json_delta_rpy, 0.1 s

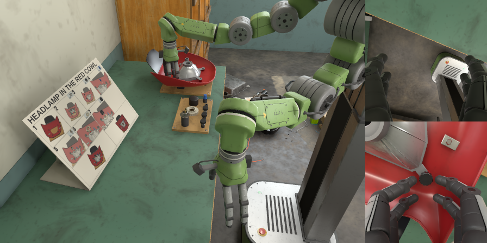R 657 -218 64, 0 0 -100, -43 90 0, 30, tips 18 -23 147, 18 23 147, -18 20 146, -18 -23 146. L 362 506 126, 0 0 -100, 36 -93 0, 126, tips 18 74 147, 18 -74 147, -18 -74 147, -18 74 147. Base. Camera 386 979 730, 14 -78 -61, -99 -17 -2

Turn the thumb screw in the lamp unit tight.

{"right": {"position": {"x": 0.3, "y": -0.4, "z": -0.6}, "rotation": {"roll": 0.0, "pitch": 0.0, "yaw": 0.3}, "grip": 0.14, "thumb": {"thumb_x": 0.0, "thumb_y": 6.0, "thumb_z": 0.0}, "index": {"index_x": 0.0, "index_y": -6.0, "index_z": 0.0}, "middle": {"middle_x": 0.0, "middle_y": -2.9, "middle_z": -0.2}, "ring": {"ring_x": 0.0, "ring_y": 6.0, "ring_z": 0.0}}}
